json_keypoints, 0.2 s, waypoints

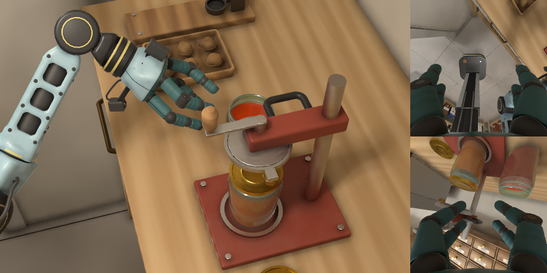R 473 -475 203, 21 -85 -49, 87 39 -30, 43, tips 19 -27 131, 19 33 132, -19 32 132, -19 -29 131. L 461 -92 345, 0 0 -100, 0 -100 0, 112, tips 19 66 131, 19 -66 131, -19 -66 131, -19 66 131. Camera -98 -801 954, 54 30 -78, 49 -87 0
{"right": {"points": [448.1, -373.5, 262.3, 445.1, -487.3, 213.0, 500.5, -462.9, 194.0], "thumb": [18.7, -26.9, 131.2], "index": [18.6, 32.7, 131.7], "middle": [-18.6, 31.9, 131.6], "ring": [-18.6, -28.9, 131.2]}, "left": {"points": [460.9, -91.8, 465.4, 460.9, -157.6, 345.3, 460.6, -25.9, 345.4], "thumb": [18.6, 66.1, 131.0], "index": [18.6, -66.1, 131.0], "middle": [-18.6, -66.1, 131.0], "ring": [-18.6, 66.2, 131.0]}}

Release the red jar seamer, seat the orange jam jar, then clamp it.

{"right": {"points": [477.6, -406.1, 308.4, 484.1, -515.9, 254.0, 523.4, -490.6, 232.1], "thumb": [18.7, -23.5, 131.2], "index": [18.6, 25.1, 131.7], "middle": [-18.6, 25.6, 131.6], "ring": [-18.6, -24.3, 131.1]}, "left": {"points": [460.8, -92.0, 465.4, 460.9, -157.8, 345.4, 460.6, -26.1, 345.4]}}
